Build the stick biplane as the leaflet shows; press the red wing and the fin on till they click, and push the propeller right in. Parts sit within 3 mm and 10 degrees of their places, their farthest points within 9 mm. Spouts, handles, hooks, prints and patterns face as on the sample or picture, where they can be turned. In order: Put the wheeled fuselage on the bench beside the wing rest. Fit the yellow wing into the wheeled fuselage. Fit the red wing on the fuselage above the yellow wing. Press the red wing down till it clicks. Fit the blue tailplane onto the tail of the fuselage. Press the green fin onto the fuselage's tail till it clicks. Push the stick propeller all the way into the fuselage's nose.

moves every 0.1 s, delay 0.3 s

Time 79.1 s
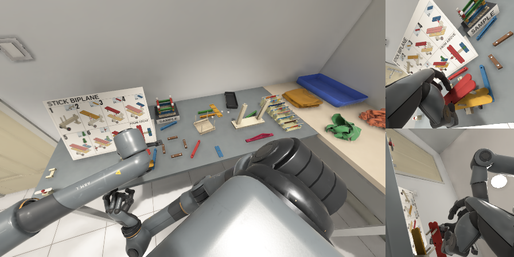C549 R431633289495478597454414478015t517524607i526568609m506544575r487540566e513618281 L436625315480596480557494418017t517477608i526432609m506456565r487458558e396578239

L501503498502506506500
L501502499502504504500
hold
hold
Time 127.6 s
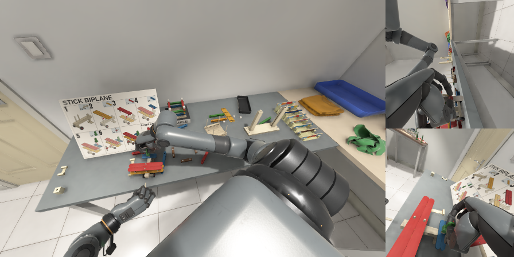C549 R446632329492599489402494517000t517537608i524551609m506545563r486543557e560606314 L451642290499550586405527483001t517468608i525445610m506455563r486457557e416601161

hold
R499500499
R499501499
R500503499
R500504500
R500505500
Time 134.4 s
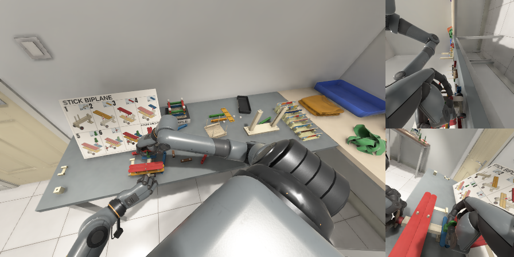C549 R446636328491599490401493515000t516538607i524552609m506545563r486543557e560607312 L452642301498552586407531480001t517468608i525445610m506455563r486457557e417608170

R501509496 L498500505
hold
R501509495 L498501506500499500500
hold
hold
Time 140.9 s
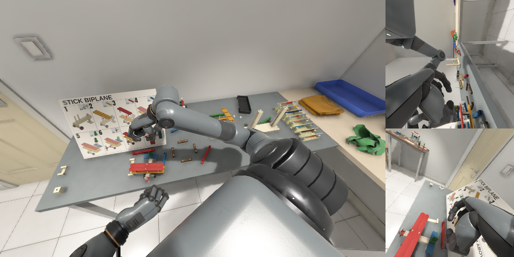C549 R450606327492599489401494515008t517530607i525563609m506544575r487540566e558600321 L466623284498552585407531479009t517471608i526436609m506456575r487460566e403590163

hold
hold
hold
hold
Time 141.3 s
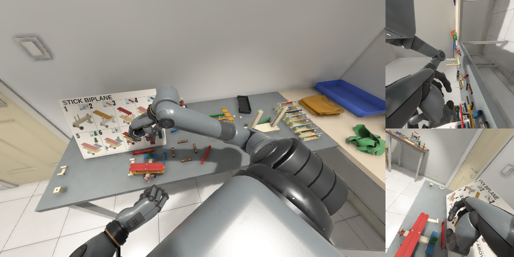C549 R450606327492599489401494515008t517530607i525563609m506544575r487540566e558600321 L466623284498552585407531479009t517471608i526436609m506456575r487460566e403590163

hold
hold
hold
hold
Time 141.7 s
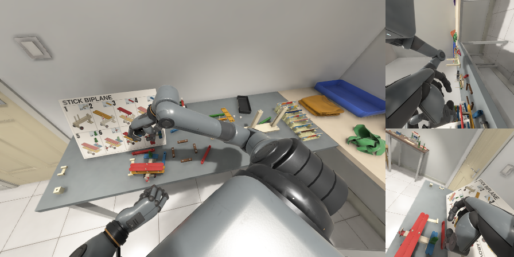C549 R450606327492599489401494515008t517530607i525563609m506544575r487540566e558600321 L466623284498552585407531479009t517471608i526436609m506456575r487460566e403590163

done
